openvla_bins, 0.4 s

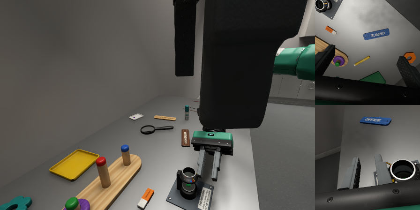R 130 180 373, -37 69 -62, -84 4 54, 26. L 29 -25 108, 5 94 35, -4 35 -94, 110. Base. Camera 416, -5 -94 -35

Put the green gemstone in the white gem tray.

139 134 136 102 222 139 60 128 128 128 128 128 128 255 128 128 128
